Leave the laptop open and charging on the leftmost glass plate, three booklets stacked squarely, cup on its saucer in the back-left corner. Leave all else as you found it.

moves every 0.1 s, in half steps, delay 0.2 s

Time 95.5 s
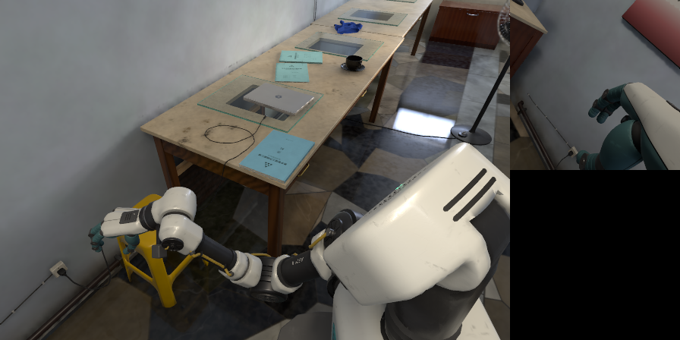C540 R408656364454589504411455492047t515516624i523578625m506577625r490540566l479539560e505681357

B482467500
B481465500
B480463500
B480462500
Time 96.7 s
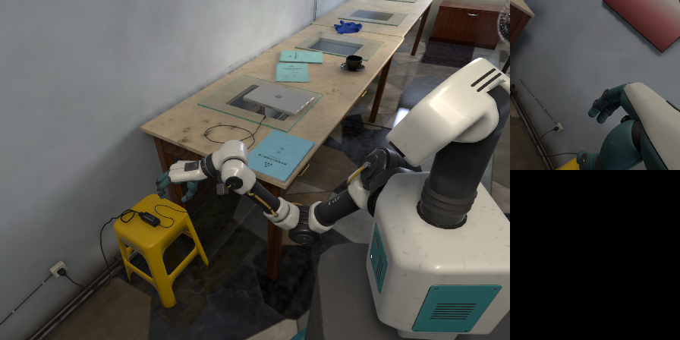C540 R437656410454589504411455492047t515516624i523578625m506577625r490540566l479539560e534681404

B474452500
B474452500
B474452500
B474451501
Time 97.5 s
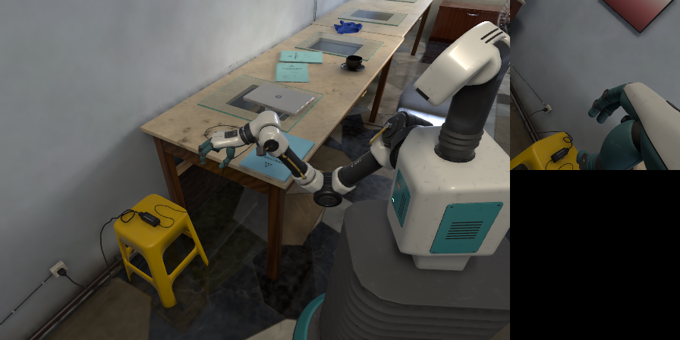C540 R462656450454589504411455492047t515516624i523578625m506577625r490540566l479539560e559681443

B473450500
B473449500
B474450500
B473450501
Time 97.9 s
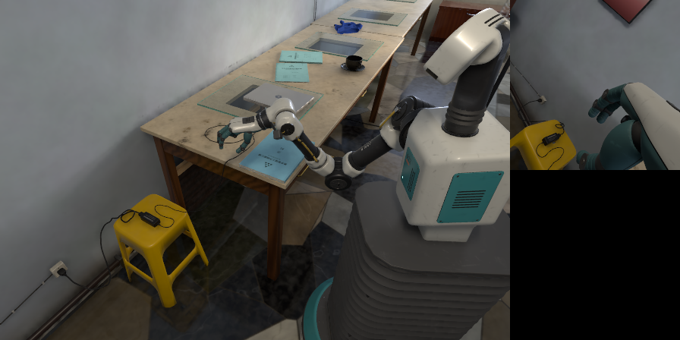C540 R473656467454589504411455492047t515516624i523578625m506577625r490540566l479539560e568681458

B473451501
B474451500
B474451500
B475453500
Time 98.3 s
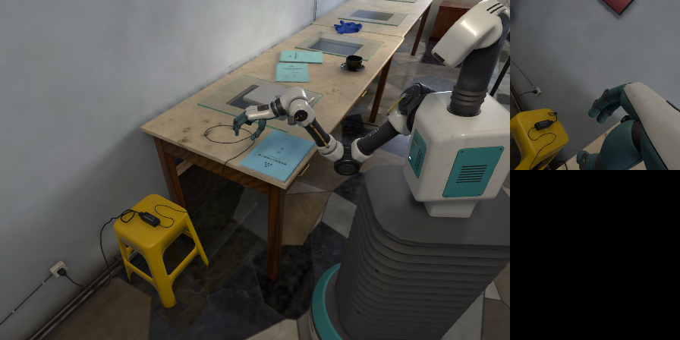C540 R486656487454589503411455492047t515516624i523578625m506577625r490540566l479539560e581681478

B475454500
B475454500
B476455501
B477456500
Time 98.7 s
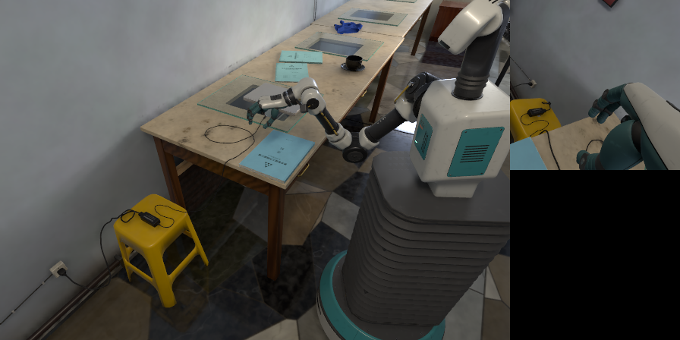C540 R499656509454589503411455492047t515516624i523578625m506577625r490540566l479539560e596681502

B477457500
B478459500
B478460501
B479462500
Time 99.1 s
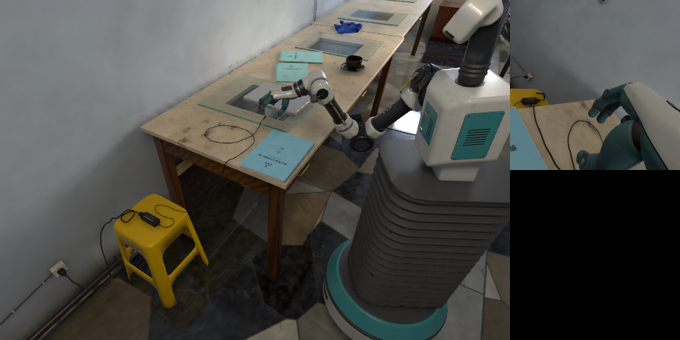C540 R509656524454589503411455492047t515516624i523578625m506577625r490540566l479539560e604681515

B480463500
B481464500
B482465500
B483467500
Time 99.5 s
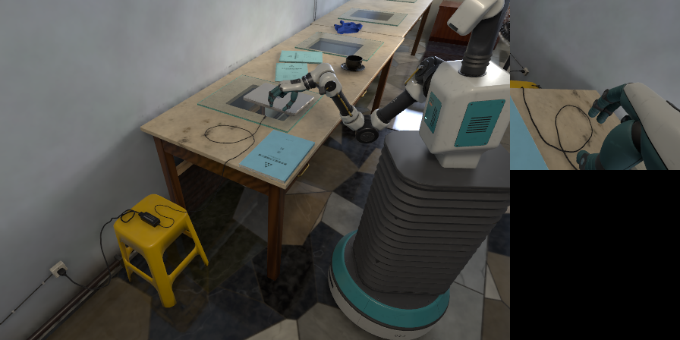C540 R519655539454589503411455492047t515516624i523578625m506577625r490540566l479539560e614681531

B484469500
B484471501
B485474500
B487475500
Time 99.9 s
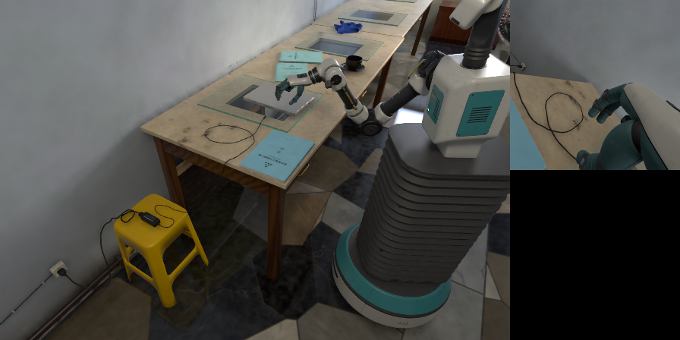C540 R526656553454589503411455492047t515516624i523578625m506577625r490540566l479539560e622681544

B488477500
B489478501
B490481500
B491483500
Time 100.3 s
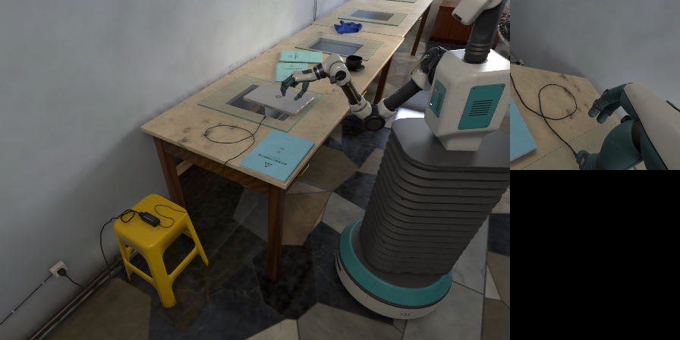C540 R533656562454589503411455491047t515516624i523578625m506577625r490540566l479539560e628681555

B491485500
B493487500
B494489500
B495491500
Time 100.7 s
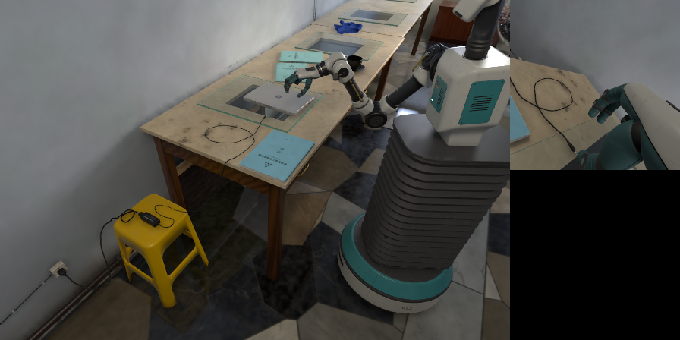C540 R537655570454589503411455491047t515516624i523578625m506577625r490540566l479539560e634681563

B496493500
B498496500
hold
hold
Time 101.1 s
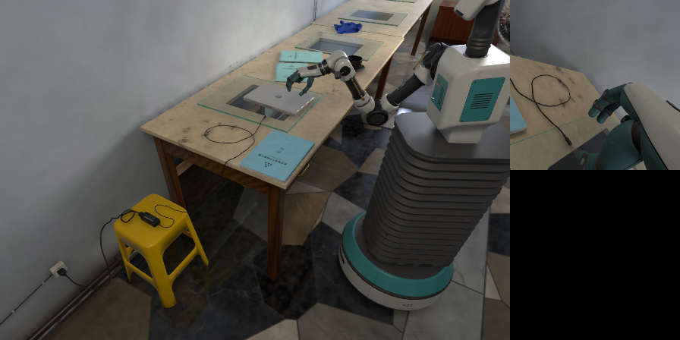C540 R539656573454589503411455491047t515516624i523578625m506577625r490540566l479539560e635681566

hold
hold
hold
hold
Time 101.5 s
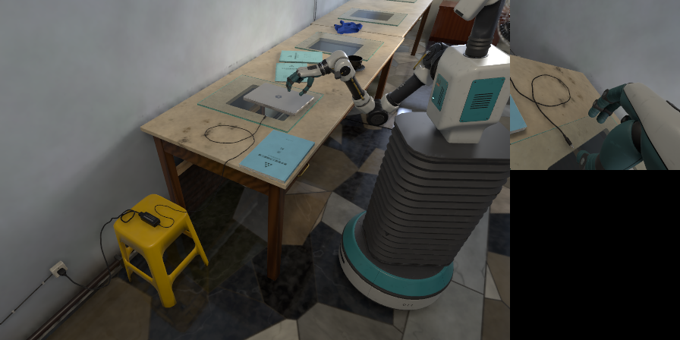C540 R539656572454589503411455491047t515516624i523578625m506577625r490540566l479539560e636681566

Rt499496501i499506501m500493497
Rt500487502i497515502m499478485
Rt500478500i495523500m499468465
Rt501477498i494521497m500475457
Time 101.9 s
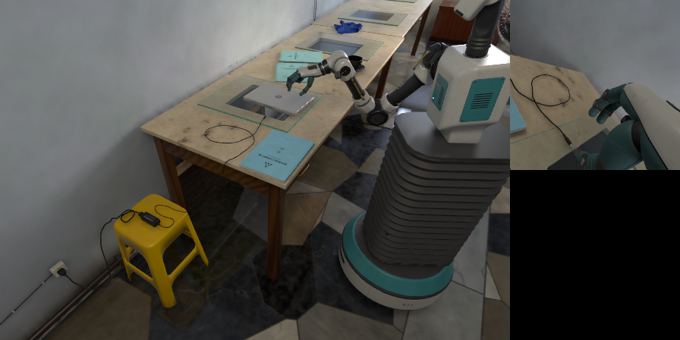C540 R539656573454589503411455491048t515514625i523581626m506573623r490540566l479539560e636681566

Rt500484497i494513497m501489466
Rm501498487
Rm501500494
Rm500500497
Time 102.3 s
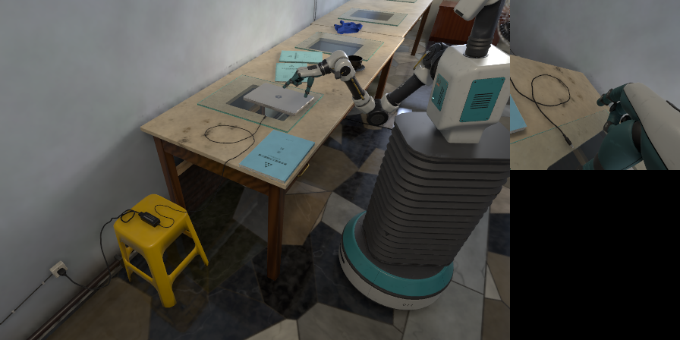C540 R539656573454589503411455491071t515488623i515606624m506544577r490540566l479539560e636681566

hold
hold
R496500500499502498500t500502501i500497501
R470516516496512493500t500516501i500483500
R443534533491522486500t500517499i500483498
